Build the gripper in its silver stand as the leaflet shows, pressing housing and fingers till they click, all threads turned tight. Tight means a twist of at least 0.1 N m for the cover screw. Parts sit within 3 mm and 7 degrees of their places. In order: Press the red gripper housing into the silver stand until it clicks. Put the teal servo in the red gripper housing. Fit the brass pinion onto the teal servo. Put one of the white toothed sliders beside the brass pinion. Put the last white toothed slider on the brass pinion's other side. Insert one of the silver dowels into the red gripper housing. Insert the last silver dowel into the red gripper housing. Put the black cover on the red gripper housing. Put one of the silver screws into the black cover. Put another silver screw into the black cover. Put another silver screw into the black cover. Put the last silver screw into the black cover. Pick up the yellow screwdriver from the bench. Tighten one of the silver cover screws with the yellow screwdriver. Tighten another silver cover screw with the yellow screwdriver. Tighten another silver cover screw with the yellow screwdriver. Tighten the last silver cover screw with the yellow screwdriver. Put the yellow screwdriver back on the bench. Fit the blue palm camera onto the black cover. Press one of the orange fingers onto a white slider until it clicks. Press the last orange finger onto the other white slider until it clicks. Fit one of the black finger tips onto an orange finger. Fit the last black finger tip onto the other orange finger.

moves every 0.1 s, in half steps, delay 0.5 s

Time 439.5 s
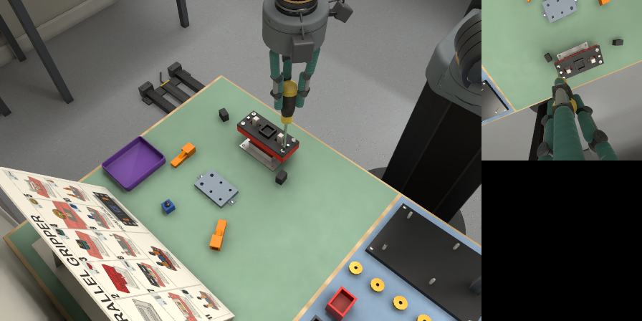C554 R517640383500600500404500528030e568539377

R502506499501568497500
R502506499501612497500
R502504499501622497500
R502504499501624497500
R500504500499622498500
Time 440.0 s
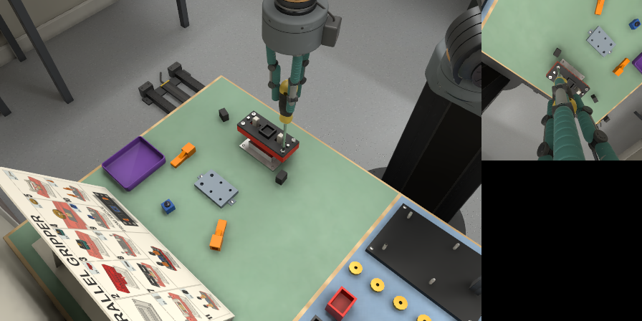C554 R516640384500600500429500430030e567538379

R500504500499622498500
R500504500499622498500
R500504500499622498500
R500504500499624498500
R500504500499622498500
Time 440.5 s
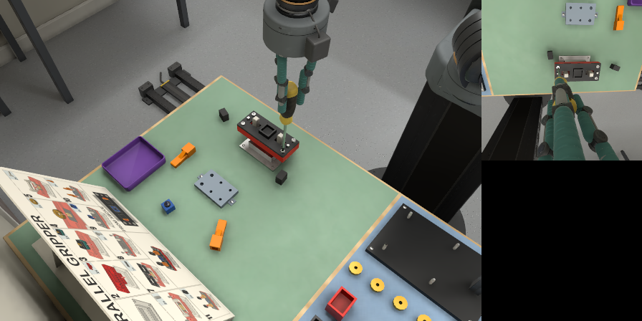C554 R517640383500600500401500510030e568539377

R500504500499622498500
R500504500499622498500
R501504502499624498500
R501504502499624498500
R502504499500622500500
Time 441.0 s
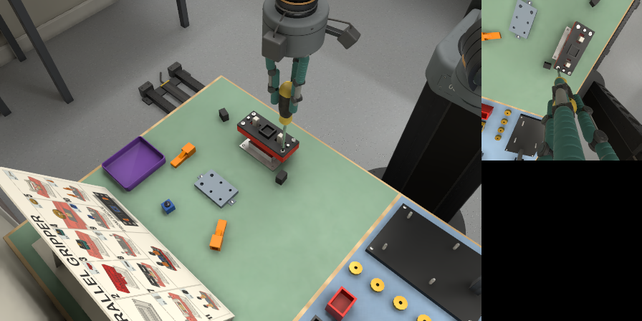C554 R516640384500600500466500594030e568540376

R502504499502622499500
R500504500501622497500
R501504502499622498500
R503504501499624498500
R503504501502624499500
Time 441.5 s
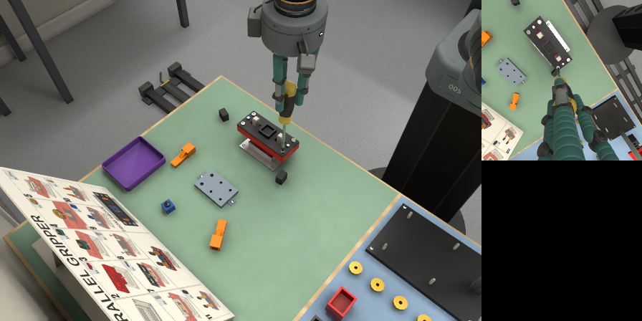C554 R516640384500600500570500572030e568541376

R502504499501614497500
R500504500501572497500
hold
R502504499502506499500
hold
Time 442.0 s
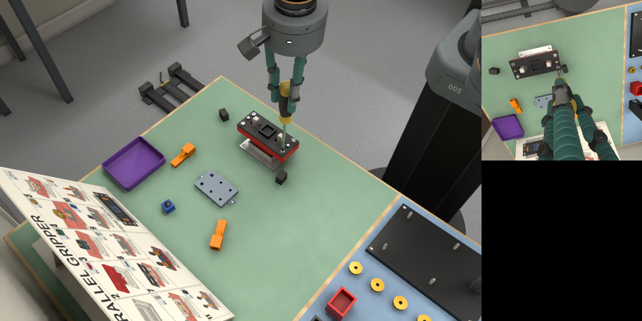C554 R516640384500600500595500469030e569542375

hold
R501500502499496498500
R499496503499482498500
R500494500499444498500
R500496500502404499500
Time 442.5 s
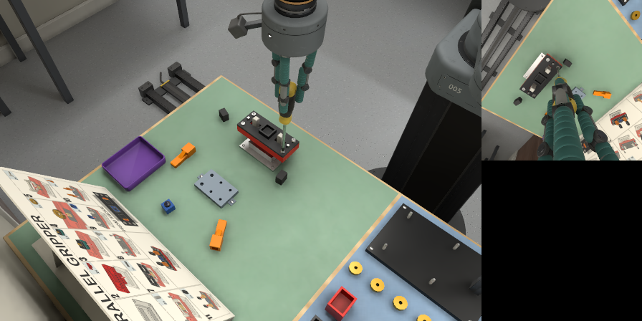C554 R516640384500600500565500424030e569543375

R500498500501384502500e501502497
R498500501500382500500
R500500500500380500500
R498500501498380501500
R500500500498382501500
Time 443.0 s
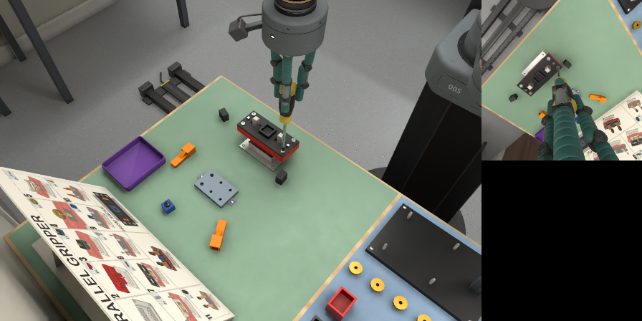C554 R517640384501600500578499438030e569542375

R499500498498382501500
R499498498500380500500
R500500500500380500500
R502500499500380500500
R502500499498382501500
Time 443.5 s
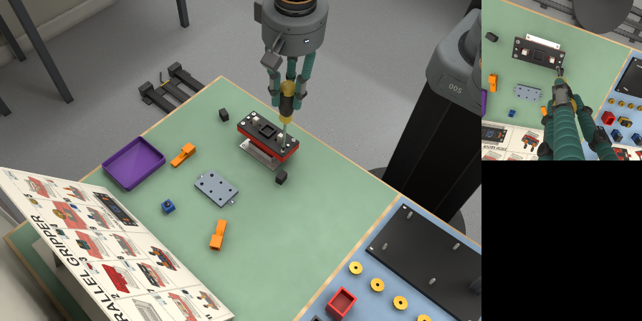C554 R516640384500600500591499541030e569542375

R500498500500382500500
R500500500500382500500
R502500499500380500500
R502500499500382500500
R503500501500382500500
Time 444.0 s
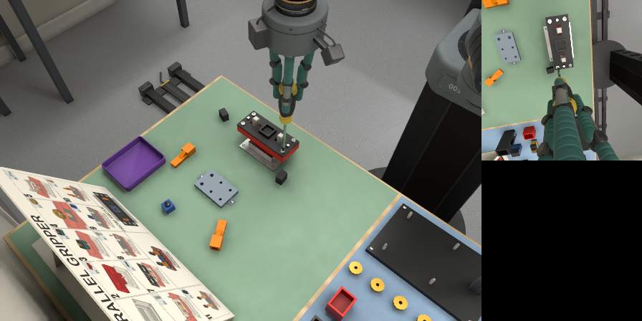C554 R516640384500600500504500600030e568540376

R501500502500380500500
R501500502500380500500e499500503
R500500500500380500500
R502502499500382500500
R503504501500398500500
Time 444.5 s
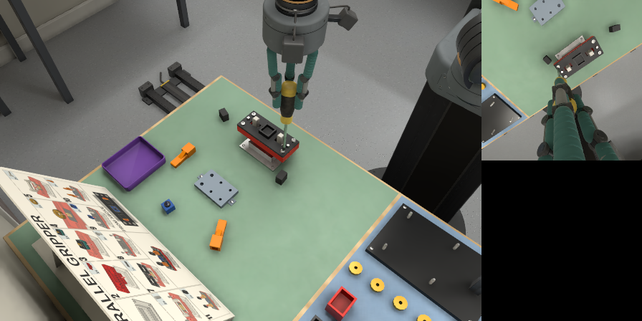C554 R517640383500600500413500549030e568539377

R501506502502480499500
R500508500501568497500
R502506499501612497500
R502504499501620497500
R500504500501622497500
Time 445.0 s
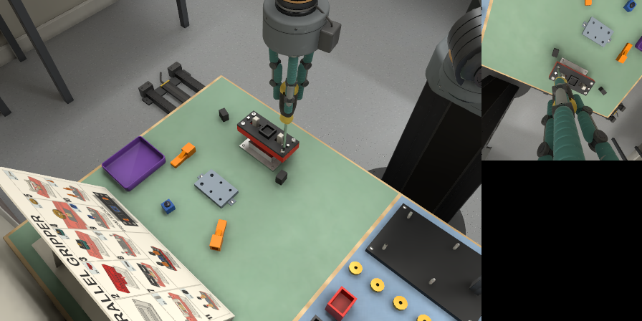C554 R517640384500600500418500443030e568538379

R500504500498622496500
R500504500499622498500
R500504500501622497500
R500504500501622497500
R500504500499622498500
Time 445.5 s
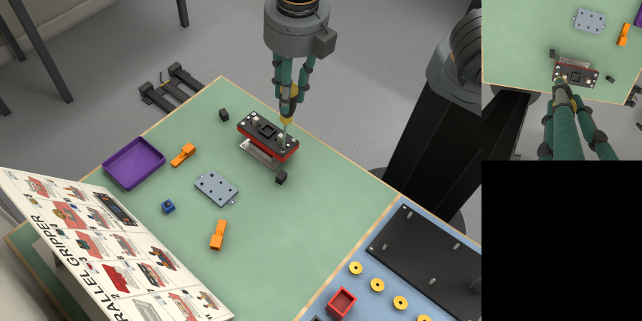C554 R517641384499600500401499488030e568538378

R501504502499622498500
R501504502499622498500
R500504500499622498500
R502504499501622497500
R502504499502622499500
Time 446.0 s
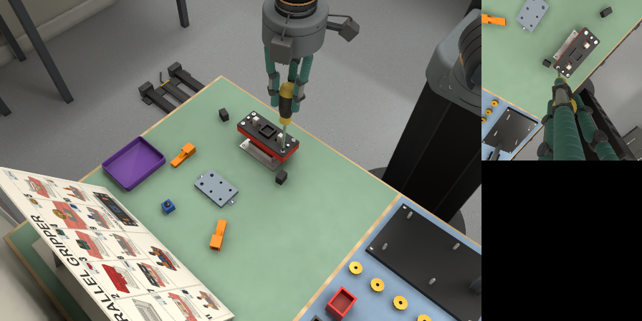C554 R516641384500600500446500584030e568540376

R503504501500622500500
R501504502499622498500
R501504502499622498500
R500504500501622497500
R502504499502624499500e506510493
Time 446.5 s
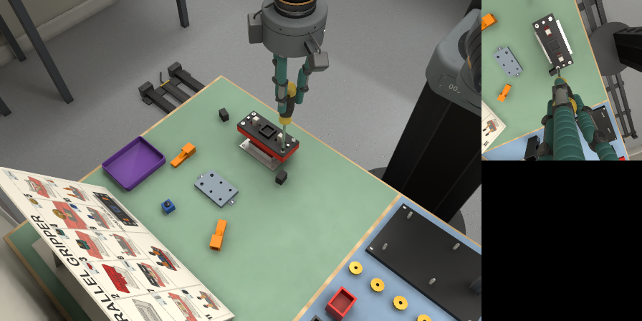C554 R516641384500600500552500585030e568541376

R503504501502624499500
R503504501502614499500
R501504502499572498500
R501504502501526497500
R500504500
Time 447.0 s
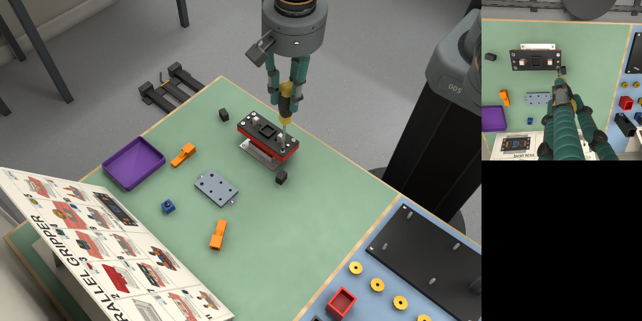C554 R516641384500600500600500491030e568542375

hold
R501504502502508499500
R503504501500546500500
R503504501499588498500
R500504500501608497500
